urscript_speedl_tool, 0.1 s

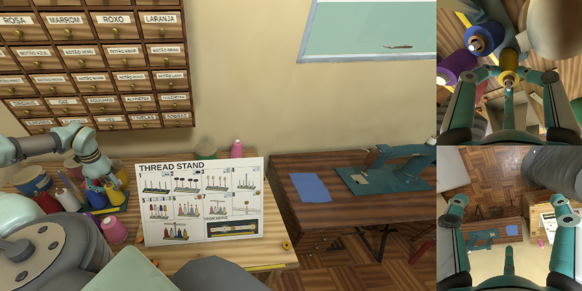R 456 130 -18, 0 100 0, -82 0 57, 142, tips 0 -82 147, 71 41 147, -71 41 147. L -425 575 439, 0 100 0, -17 0 99, 32, tips 0 22 147, 20 -12 146, -23 -14 146. Base. Camera 1535, 0 65 76, 100 0 0

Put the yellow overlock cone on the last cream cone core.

speedl(in_tool([0.000, 0.000, 0.000, 0.00, 0.00, 0.00]), a=5) # right
rq_move(0) # right
set_thumb([0.000, 0.000, 0.000]) # right
set_index([0.000, 0.000, 0.000]) # right
set_middle([0.000, 0.000, 0.000]) # right
speedl(in_tool([-0.007, -0.007, -0.010, 0.00, 0.00, 0.00]), a=5) # left
rq_move(222) # left
set_thumb([0.000, 0.070, 0.030]) # left
set_index([0.090, -0.050, 0.040]) # left
set_middle([-0.100, -0.060, 0.040]) # left
set_base([0.000, 0.000, 0.00])
